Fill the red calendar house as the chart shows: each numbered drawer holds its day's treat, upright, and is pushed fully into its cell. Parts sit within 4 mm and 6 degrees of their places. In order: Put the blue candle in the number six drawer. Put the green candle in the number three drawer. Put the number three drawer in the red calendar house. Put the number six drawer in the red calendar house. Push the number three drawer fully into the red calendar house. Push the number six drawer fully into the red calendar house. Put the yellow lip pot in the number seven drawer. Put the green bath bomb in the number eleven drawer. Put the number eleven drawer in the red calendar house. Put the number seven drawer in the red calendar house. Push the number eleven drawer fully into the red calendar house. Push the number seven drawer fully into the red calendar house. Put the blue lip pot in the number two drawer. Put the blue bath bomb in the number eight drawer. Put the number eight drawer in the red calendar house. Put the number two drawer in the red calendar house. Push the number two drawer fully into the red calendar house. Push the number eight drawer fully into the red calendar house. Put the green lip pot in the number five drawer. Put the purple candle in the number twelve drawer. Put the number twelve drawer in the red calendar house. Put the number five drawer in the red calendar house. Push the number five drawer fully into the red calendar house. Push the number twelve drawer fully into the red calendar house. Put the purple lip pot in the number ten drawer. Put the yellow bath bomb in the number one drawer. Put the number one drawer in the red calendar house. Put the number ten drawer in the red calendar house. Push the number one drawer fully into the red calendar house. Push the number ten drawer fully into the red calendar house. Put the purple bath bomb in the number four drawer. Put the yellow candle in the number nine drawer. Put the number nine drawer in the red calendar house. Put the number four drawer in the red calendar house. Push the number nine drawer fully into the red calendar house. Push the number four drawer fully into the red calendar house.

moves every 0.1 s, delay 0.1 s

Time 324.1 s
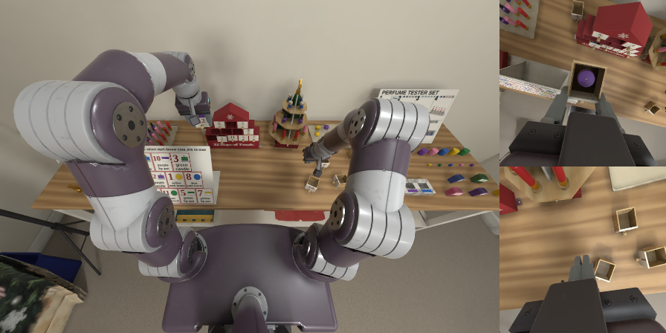C557 R571663365499594535600501500004e561553305 L459610372497597525600501509052e457536289 E500557

L519516527502498499500
L519520526501498499500
L517523524
L514527521501499500500
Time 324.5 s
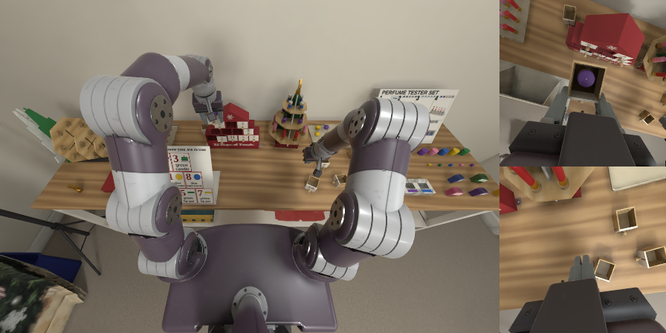C557 R571663365499594535600501500004e561552305 L467617384497597525599500512052e460541302 E500557

L511531517
R500499499 L508534512501499500500
L505536508
L502538503
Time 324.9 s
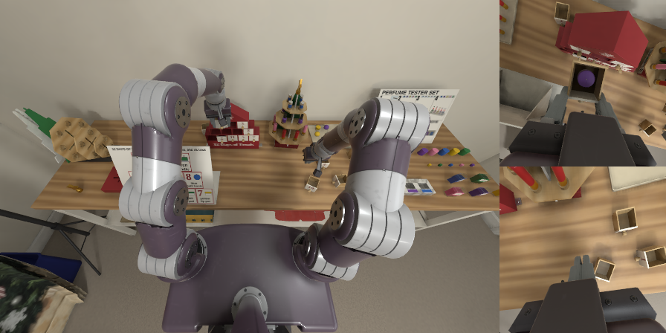C557 R571663365499594535600501500004e560552305 L472631391496597525599500513052e463548311 E500557

L500538500
L499538498
L499538499
L499538499
